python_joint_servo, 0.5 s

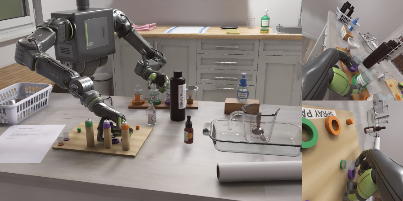R joints 80 61 -99 63 92 -22 -47, 632 -517 8, 36 -46 -81, 79 62 0, 25, tips 16 19 106, 17 74 107, 6 43 74, -10 40 66, -22 39 60. L joints 38 24 -70 110 -22 -50 149, 504 -74 65, 40 -88 -25, -91 -42 0, 50, tips 15 -15 125, 23 -79 126, 6 -79 125, -10 -41 66, -21 -39 60. Torso joints 422. Base. Camera 1337 -1301 512, -55 77 -32, 82 57 -3
right.servo_j([1.395, 1.069, -1.733, 1.099, 1.607, -0.385, -0.827])
right.gripper.move(0.025)
right.move_thumb(0.016, 0.019, 0.106)
right.move_index(0.017, 0.074, 0.107)
right.move_middle(0.006, 0.043, 0.074)
right.move_ring(-0.010, 0.040, 0.066)
right.move_little(-0.022, 0.039, 0.060)
left.servo_j([0.669, 0.427, -1.230, 1.912, -0.391, -0.864, 2.607])
left.gripper.move(0.050)
left.move_thumb(0.015, -0.015, 0.125)
left.move_index(0.023, -0.079, 0.126)
left.move_middle(0.006, -0.079, 0.125)
left.move_ring(-0.010, -0.041, 0.066)
left.move_little(-0.021, -0.039, 0.060)
torso.move(0.422)
base.move(0.000, 0.000, 0.000)

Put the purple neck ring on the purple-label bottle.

right.servo_j([1.390, 1.068, -1.728, 1.095, 1.617, -0.380, -0.851])
right.gripper.move(0.018)
right.move_thumb(0.017, 0.023, 0.106)
right.move_index(0.017, 0.067, 0.107)
right.move_ring(-0.010, 0.040, 0.065)
right.move_little(-0.021, 0.039, 0.059)
left.servo_j([0.670, 0.427, -1.230, 1.912, -0.391, -0.865, 2.606])
left.move_little(-0.021, -0.039, 0.059)
